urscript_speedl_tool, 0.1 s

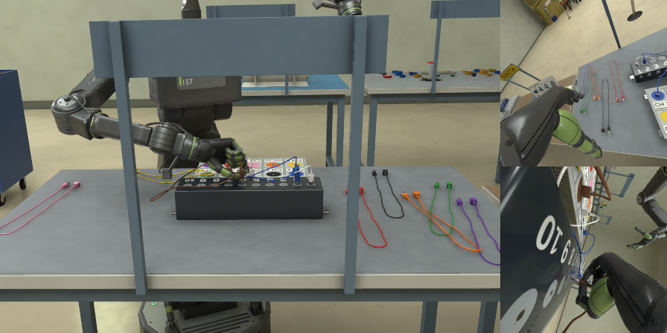R -22 423 1233, 74 44 -50, 58 -5 81, 1, tips 17 35 106, 18 57 108, 7 45 63, -10 44 55, -22 42 50. L 308 185 1534, 0 100 0, -38 0 93, 96, tips 15 12 123, 21 -106 124, 4 -106 125, -13 -107 122, -28 -104 102. Base. Camera 530, -1 31 95, 100 2 0

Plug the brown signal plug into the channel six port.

speedl(in_tool([0.030, -0.003, 0.003, 0.00, 0.00, 0.00]), a=5) # right
rq_move(254) # right
set_thumb([0.001, 0.021, -0.030]) # right
set_index([0.010, -0.019, -0.030]) # right
set_middle([0.000, 0.000, 0.000]) # right
set_ring([0.000, 0.000, 0.000]) # right
set_little([0.000, 0.000, 0.000]) # right
speedl(in_tool([0.000, 0.000, 0.000, 0.00, 0.00, 0.00]), a=5) # left
rq_move(0) # left
set_thumb([0.000, 0.000, 0.000]) # left
set_index([0.000, 0.000, 0.000]) # left
set_middle([0.000, 0.000, 0.000]) # left
set_ring([0.000, 0.000, 0.000]) # left
set_little([0.000, 0.000, 0.000]) # left
set_base([0.000, 0.000, 0.00])
